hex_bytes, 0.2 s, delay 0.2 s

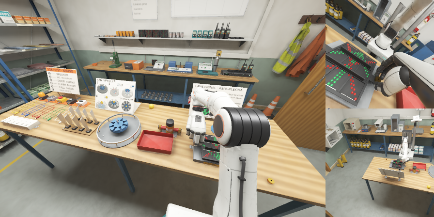R 221 580 441, 1 100 -6, -21 -6 -97, 15, tips 21 49 176, 34 85 178, 8 85 177, -14 60 80, -31 60 72. Base. Camera 655, 0 59 81, 100 0 0

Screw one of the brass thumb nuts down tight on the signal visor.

8027FA7EF7F27E39ECFD87EE7698278118448187FD840813800800800800800800800800800
